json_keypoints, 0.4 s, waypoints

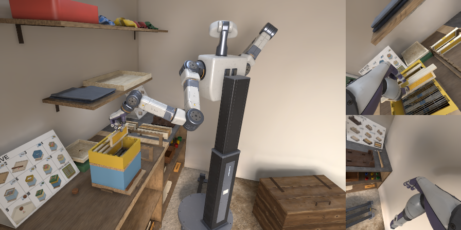R 412 -469 462, 0 0 -100, 100 0 0, 96, tips 15 -12 123, 21 106 124, 4 106 125, -13 107 122, -28 104 102. L 67 671 324, -1 0 -100, -72 -70 1, 3, tips 15 -34 124, 16 -58 126, 6 -45 65, -10 -42 57, -22 -41 52. Base. Camera -990 971 835, 80 -49 -36, -50 -86 5
{"right": {"points": [411.8, -469.5, 582.4, 354.0, -469.5, 462.3, 470.0, -469.5, 462.5], "thumb": [15.0, -12.0, 123.1], "index": [21.1, 105.7, 124.2], "middle": [4.0, 106.3, 125.3], "ring": [-12.5, 106.7, 121.6], "little": [-28.1, 104.4, 102.2]}, "left": {"points": [67.3, 671.0, 443.5, 58.5, 662.7, 323.6, 74.8, 678.6, 323.5], "thumb": [15.2, -33.8, 124.5], "index": [15.7, -58.0, 126.2], "middle": [6.4, -45.1, 64.8], "ring": [-10.3, -41.7, 57.4], "little": [-21.7, -41.5, 52.2]}, "base": [0.0, 0.0, 0.000]}

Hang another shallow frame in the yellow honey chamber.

{"right": {"points": [412.1, -469.4, 582.1, 354.2, -469.4, 462.1, 470.2, -469.4, 462.2]}, "left": {"points": [43.8, 685.8, 435.8, 36.9, 678.5, 315.8, 51.0, 692.6, 315.8], "thumb": [16.0, -42.2, 122.0], "index": [17.3, -49.1, 122.9], "middle": [6.4, -44.5, 65.0], "ring": [-10.0, -40.6, 58.5], "little": [-20.9, -40.0, 53.6]}, "base": [0.3, -0.3, -0.001]}
